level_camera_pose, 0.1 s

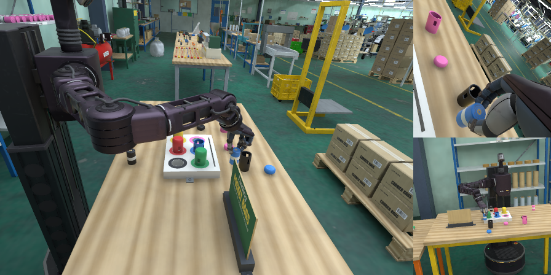R 120 375 614, 1 100 0, 79 0 61, 23, tips 13 19 104, 20 55 105, 6 56 105, -8 34 51, -17 33 47. Base. Camera 1343, 3 48 88, 100 -7 0
R530594403501600500579500561023t500500500i500500500m500500500r500500500l500500500 B500500500

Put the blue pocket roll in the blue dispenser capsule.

R519590412500600500578500563009t501514496i499493498m500493498r500500499l500500499
